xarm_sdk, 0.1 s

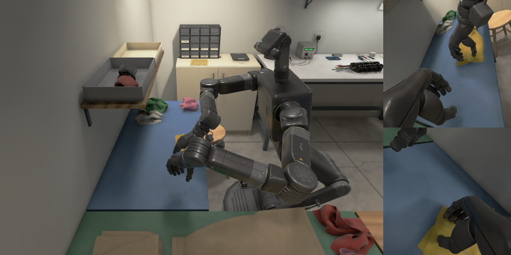R 501 202 823, 1 1 -100, 99 11 1, 37, tips 14 21 124, 21 72 125, 4 73 125, -12 73 121, -28 75 110. L 503 385 901, 1 -3 -100, -54 84 -3, 31, tips 15 -24 124, 21 -70 125, 4 -70 125, -13 -70 122, -27 -72 109. Base. Camera 480 1033 1538, -1 -84 -55, -100 1 0
right.set_servo_cartesian([500.7, 201.9, 823.3, 179.4, -0.3, 96.0])
right.set_gripper_position(328)
right.move_thumb(14.5, 20.8, 124.4)
right.move_index(20.9, 72.5, 125.3)
right.move_middle(3.7, 73.1, 125.4)
right.move_ring(-12.5, 73.5, 121.5)
right.move_little(-27.9, 75.4, 109.5)
left.set_servo_cartesian([503.3, 384.8, 901.5, -178.3, -0.4, -147.6])
left.set_gripper_position(275)
left.move_thumb(15.0, -23.9, 124.1)
left.move_index(21.2, -69.7, 125.2)
left.move_middle(4.4, -70.1, 125.0)
left.move_ring(-12.6, -70.3, 121.6)
left.move_little(-27.4, -72.4, 109.4)
base.move(0.0, 0.0, 0.0)

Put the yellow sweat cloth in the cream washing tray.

right.set_servo_cartesian([500.7, 201.8, 818.0, 179.3, -0.2, 96.0])
right.set_gripper_position(331)
right.move_thumb(14.6, 20.4, 124.4)
right.move_index(20.9, 72.6, 125.3)
right.move_middle(3.7, 73.3, 125.4)
right.move_ring(-12.4, 73.8, 121.4)
right.move_little(-27.8, 75.6, 109.5)
left.set_servo_cartesian([503.4, 384.9, 901.4, -178.2, -0.4, -147.6])
left.set_gripper_position(273)
left.move_thumb(15.2, -23.8, 124.1)
left.move_index(21.2, -69.8, 125.2)
left.move_middle(4.3, -69.4, 125.0)
left.move_ring(-12.7, -70.3, 121.6)
left.move_little(-27.3, -72.0, 109.4)
